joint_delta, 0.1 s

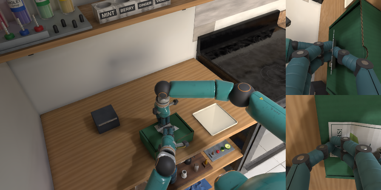R joints 103 25 -78 58 92 -85 -127, 581 -2 972, 9 1 -100, -100 -1 -9, 0, tips 0 -6 145, 12 3 146, -12 2 146. L joints 37 28 -30 126 22 -61 38, 496 -3 993, 71 -60 -36, -45 1 -89, 0, tips 0 5 145, 12 -7 146, -12 -7 146. Torso joints 474. Base. Camera -3 349 1799, 66 -31 -68, -49 -87 -8

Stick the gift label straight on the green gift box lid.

R499500500500500501500500t500504498i500497499m500497499 L500501500501500500500500t500481489i500516491m500515492 B500500500
